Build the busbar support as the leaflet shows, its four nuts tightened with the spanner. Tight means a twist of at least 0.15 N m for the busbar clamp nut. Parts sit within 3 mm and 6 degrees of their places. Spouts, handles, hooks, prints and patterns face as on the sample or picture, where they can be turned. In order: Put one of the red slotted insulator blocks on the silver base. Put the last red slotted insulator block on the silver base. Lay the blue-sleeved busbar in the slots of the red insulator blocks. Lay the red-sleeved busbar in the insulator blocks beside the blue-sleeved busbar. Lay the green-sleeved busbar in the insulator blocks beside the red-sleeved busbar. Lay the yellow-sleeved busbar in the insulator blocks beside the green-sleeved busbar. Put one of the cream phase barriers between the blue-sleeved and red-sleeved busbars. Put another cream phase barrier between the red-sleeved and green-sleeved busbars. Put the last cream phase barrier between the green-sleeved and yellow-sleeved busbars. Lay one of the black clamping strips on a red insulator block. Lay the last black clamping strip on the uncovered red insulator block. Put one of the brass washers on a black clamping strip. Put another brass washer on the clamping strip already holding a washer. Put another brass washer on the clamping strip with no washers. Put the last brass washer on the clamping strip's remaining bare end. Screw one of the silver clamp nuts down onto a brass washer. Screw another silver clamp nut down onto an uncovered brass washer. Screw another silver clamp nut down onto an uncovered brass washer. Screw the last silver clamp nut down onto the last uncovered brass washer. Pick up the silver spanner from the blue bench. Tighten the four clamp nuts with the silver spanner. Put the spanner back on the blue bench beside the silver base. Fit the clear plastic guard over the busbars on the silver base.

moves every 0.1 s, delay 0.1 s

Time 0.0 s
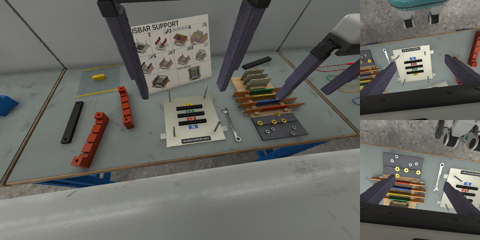C558 R584561309500600500401500487128e619482243 L500538290500600500401500487128e427484281

hold
B500500502
B501500508
B502500517
B502500526
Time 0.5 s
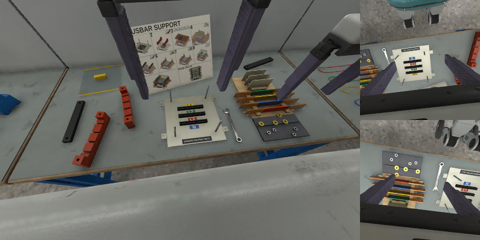C558 R584561309500600500401500487128e620482242 L500538290500600500401500487128e427484281

R499500501 B503500534
B504500541
L499500500 B504500548
B504500554
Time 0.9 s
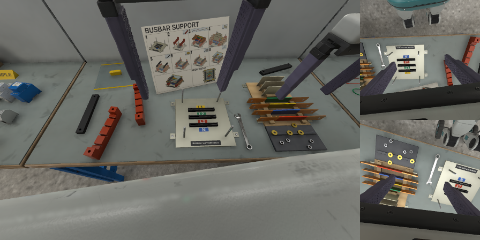C558 R584561309500600500401500487128e620482241 L500538290500600500401500487128e428484282

B505501560
R499500500 B506501566
B507500571
B507500574
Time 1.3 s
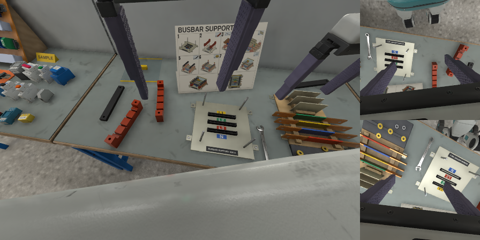C558 R584561309500600500401500487128e620482240 L500538290500600500401500487128e429484282

L500500500 B506501577
B506501579
B507500580
B507500580
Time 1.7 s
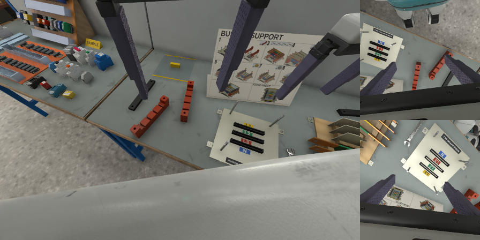C558 R584561309500600500401500487128e620482240 L500538290500600500401500487128e429484282

B507500579
B507501578
B507501576
B507500572
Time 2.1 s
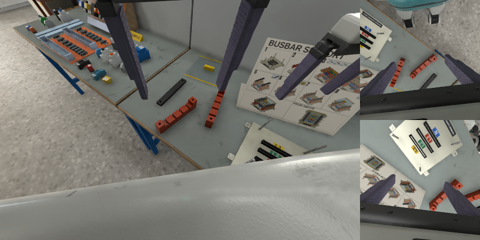C558 R584561309500600500401500487128e620482240 L500538290500600500401500487128e429484282

B506500568
B505500563
B505501558
B505501551
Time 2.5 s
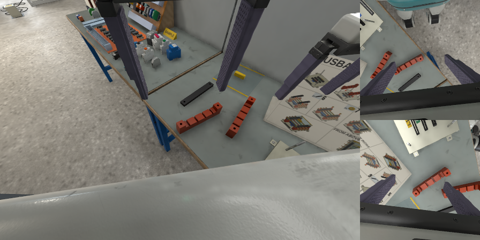C558 R584561309500600500401500487128e620482241 L500538290500600500401500487128e428484282

B504500545
R501500500 B503500537
B502500530
B502500522
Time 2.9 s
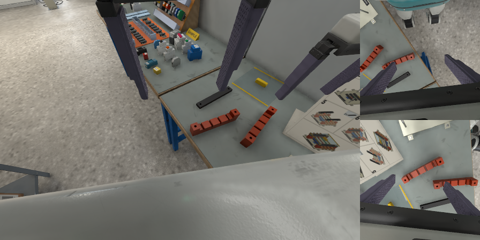C558 R584561309500600500401500487128e620482242 L500538290500600500401500487128e427484281

L501500500 B501500513
R501500499
B494500500
B483500500
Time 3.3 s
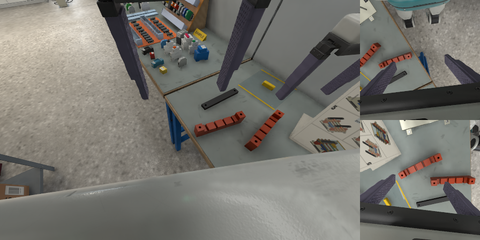C558 R584561309500600500401500487128e619482244 L501538290500600500401500487128e427484281

B471500500
B460500500
B450500500
B444500500
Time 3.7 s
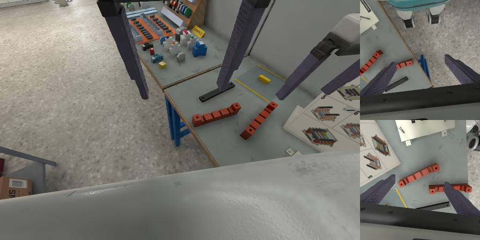C558 R584561309500600500401500487128e619482246 L500538290500600500401500487128e427484283

B440500500
B437500500
B437500500
B440500500
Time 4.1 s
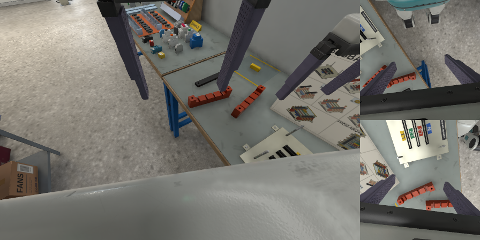C558 R584561309500600500401500487128e619482247 L500538290500600500401500487128e427484284

B446500500
B453500500
B462500500
B472500500
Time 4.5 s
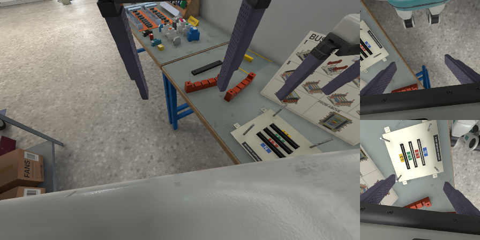C558 R584561309500600500401500487128e619482246 L500538290500600500401500487128e427484283

B483500500
B495500498
B504500492
B509500482
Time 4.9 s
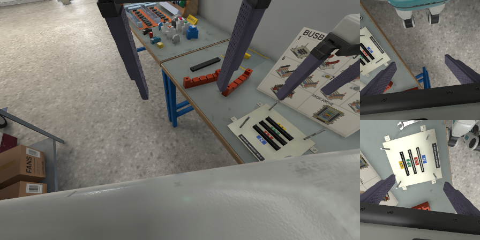C558 R584561309500600500401500487128e620482244 L500538290500600500401500487128e427484280

B512499471
R501500499 B516499460
L501500500 B520499451
B523499443
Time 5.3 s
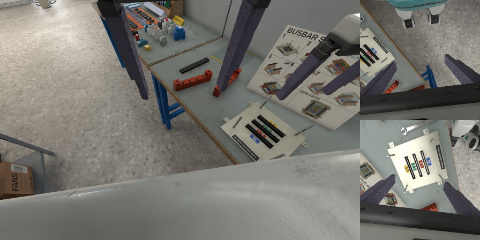C558 R585561309500600500401500487128e619482244 L500538290500600500401500487128e426484278

B526499436
R501500500 L501500500 B529498430
R501500500 B531498426
B531498424
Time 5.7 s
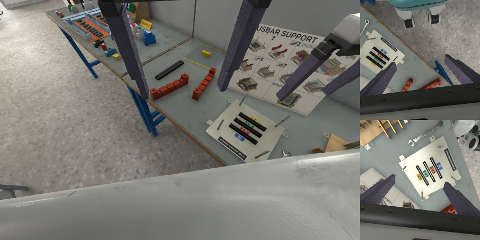C558 R585561309500600500401500487128e619482245 L501538290500600500401500487128e426484277

B531498424
B531497425
B530497428
B528498433
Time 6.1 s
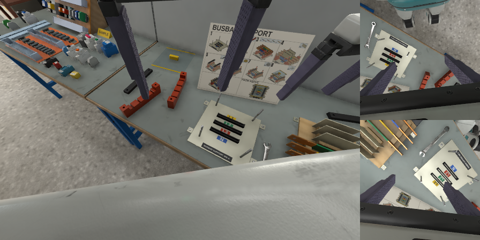C558 R585561309500600500401500487128e619482244 L501538290500600500401500487128e426484277

B525499439
B522499446
B518499455
B514499465
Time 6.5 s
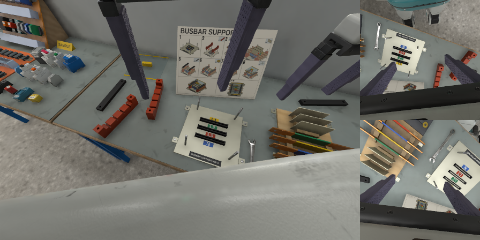C558 R585561309500600500401500487128e619482244 L501538290500600500401500487128e426484278

B510500476
R499500500 B505500487
L499500500
hold
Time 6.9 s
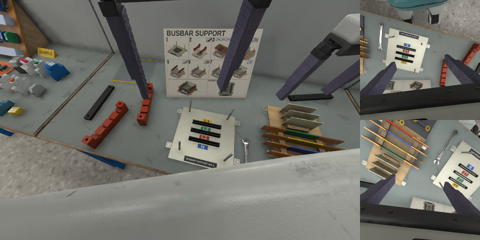C558 R585561309500600500401500487128e620482243 L501538290500600500401500487128e427484280

hold
hold
R503501492 L494505503500494500460
R507502485 L485512505500486500460
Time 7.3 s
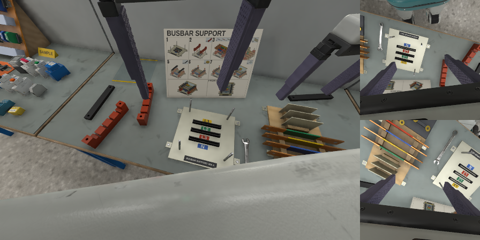C558 R585561308500600500401500487128e620482243 L500538290500600500401500486128e427484281

R506507486 L474522509500475500460
R504512491 L464530514500465500460
R501509496 L457535518500459500460e462508491
L454537518500456500464e462508488
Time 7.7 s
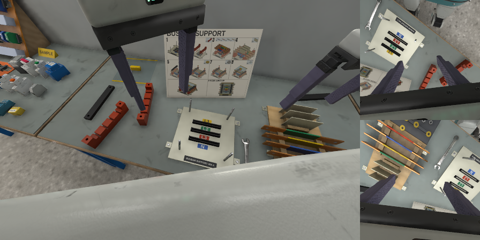C558 R587565303500600500401500487128e623486238 L487549295500600500416500445088e416487280

L454537517500456500500e464511487
L455537517500456500500e467513487
L455537517500455501500e470513488
L454537517500455501500e473514488
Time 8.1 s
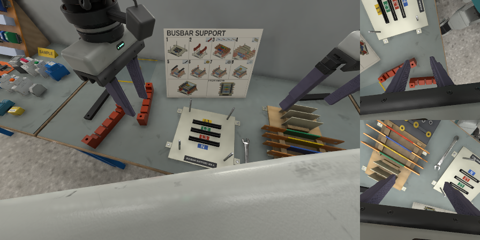C558 R587565303500600500401500487128e623486238 L467566304500600500470500405052e400491274

L454537517500456500500e475516488
L454537518500456500500e477516488
L455537518500456501500e481515490
L455537517500456501500e483516491
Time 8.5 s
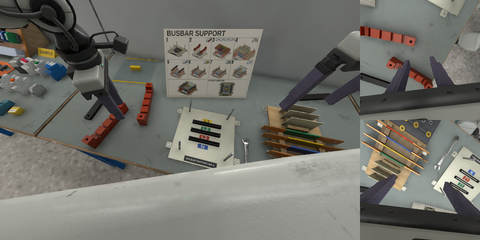C558 R587565303500600500401500487128e623486238 L449581311501600499529499404052e388499269

L457536517501458501500e485516492
L460532516501461501500e489514494
L471524511501471500500e493510496
L482514507501482500500
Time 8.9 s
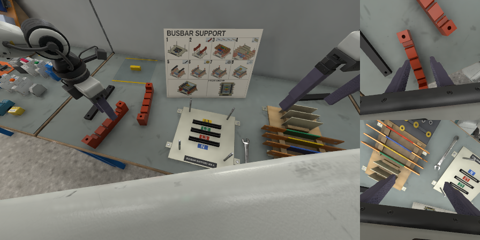C558 R587565303500600500401500487128e623486238 L428598319500600499584500446052e382506266

L491506503500492501500
hold
hold
L501500500
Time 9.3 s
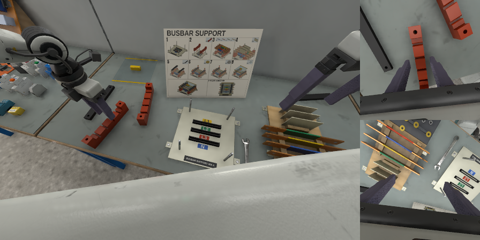C558 R587565303500600500401500487128e623486238 L425601320500600499590500456052e381507265

hold
hold
L500506500
L500513501e498512503
L500517501e496516502
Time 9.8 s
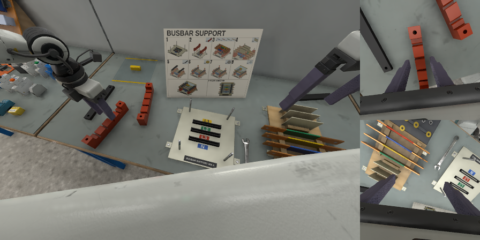C558 R587565303500600500401500487128e623486238 L425602320500600500590500456052e381508266

L499518500
L500517500500499500500
L500514501
L500508500
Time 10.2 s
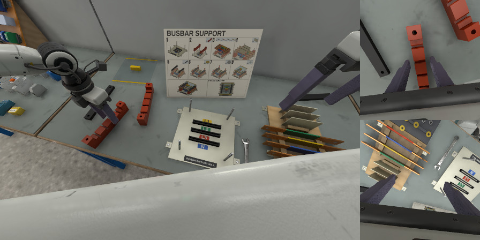C558 R587565303500600500401500487128e623486238 L425609320500600499590500456052e380514267

L500503500
hold
L499500500500500500460
L499500500500500500460
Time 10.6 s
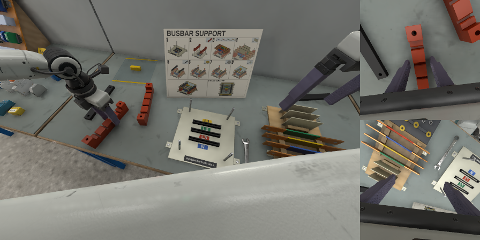C558 R587565303500600500401500487128e623486238 L425612320500600500590500456052e381515268

L500499500500500500460
L500499500500500500460
L500499500500500500490
L500499500500500500490
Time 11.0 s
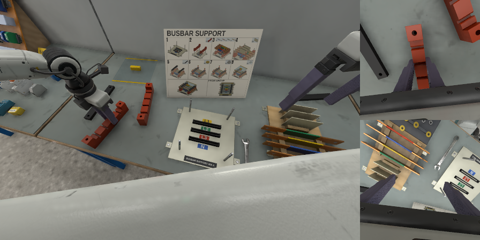C558 R587565303500600500401500487128e623486238 L425612320500600499590500456030e381515268

L500499500500500500490
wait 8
L500492500
L503484500
L514475500501499500500
L527469499500498500500
L540470498500498500500
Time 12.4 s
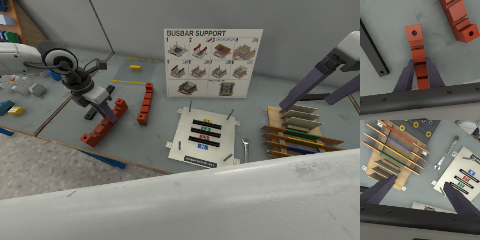C558 R587565303500600500401500487128e623486238 L428606320500600500590500457030e381512267

L549474498500497500500
L553478497500497500500e530484522
L554482497499497500500e534485523
L555485497500496500500e537488522
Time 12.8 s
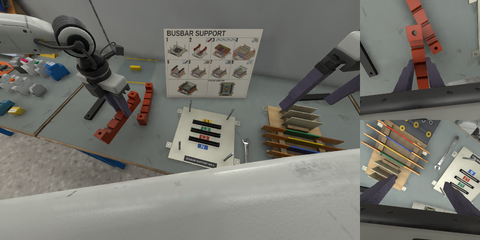C558 R587565303500600500401500487128e623486238 L448595319500600500592500461030e391505275

L555487498500496500500e539490521
L555487498500497499500e541492519
L555488497500497499500e542494517
L555488497500497500500e544494514
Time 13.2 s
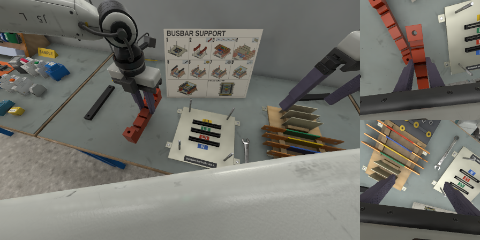C558 R587565303500600500401500487128e623486238 L469590318499600500594501466030e409501284

L555488497500497500500e546495512
L552490497500497499500e544498509
L546494498500497499500e539501506
L531501499e528503504
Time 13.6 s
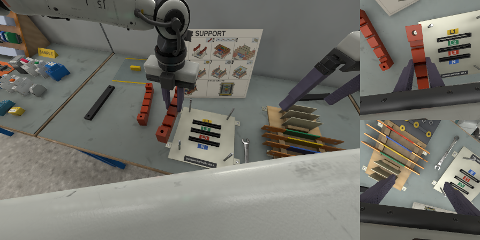C558 R587565303500600500401500487128e623486238 L496586316500600500596500472030e429499290

L515505499500499500500
L504504500
L501500500
hold
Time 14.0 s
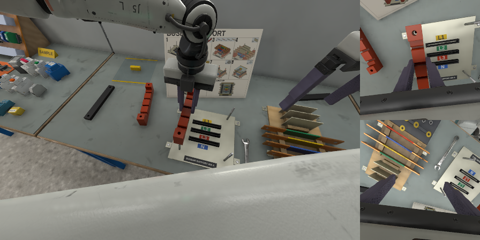C558 R587565303500600500401500487128e623486238 L505587316500600500596500474030e437501291

hold
L499498500
L499500500
L499503500
L500504500
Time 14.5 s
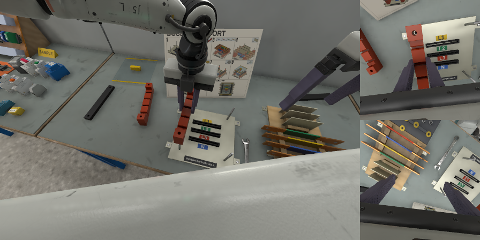C558 R587565303500600500401500487128e623486238 L505588316500600500596500474030e437501291

L500503500
L500501500
hold
hold
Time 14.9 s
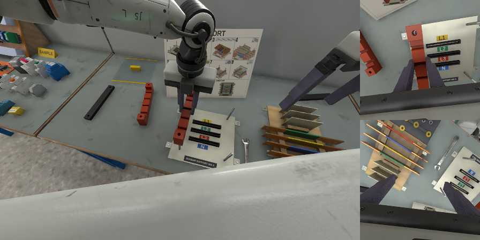C558 R587565303500600500401500487128e623486238 L505590316500600500596500474030e437502291

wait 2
L500504499
L500510499
L500516499
L500519500
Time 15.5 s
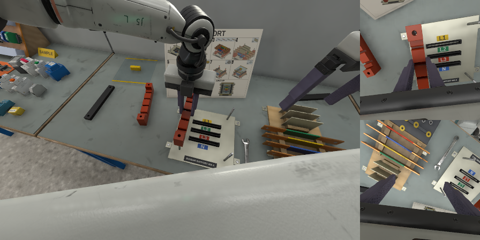C558 R587565303500600500401500487128e623486238 L505593316500600500596500474030e438503292

L500521500
L499521500
L500521499
L500519499
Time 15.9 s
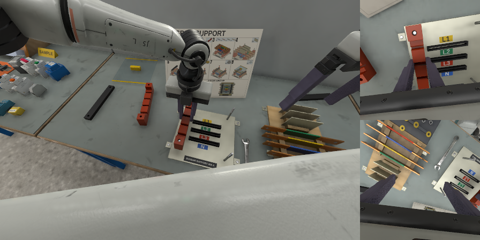C558 R587565303500600500401500487128e623486238 L505603316500600500596500474030e439508293

L500514500
L500509500500500500511
L500504500
L500500499
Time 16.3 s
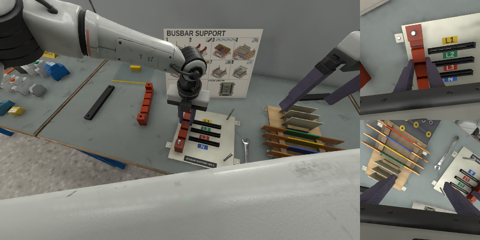C558 R587565303500600500401500487128e623486238 L505610316500600500596500474030e440512294

hold
hold
hold
hold
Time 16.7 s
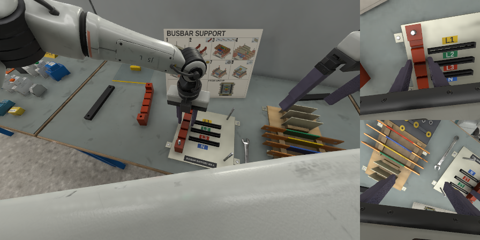C558 R587565303500600500401500487128e623486238 L505610316500600500596500474041e440512294

hold
hold
hold
L499501501
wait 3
L501492499
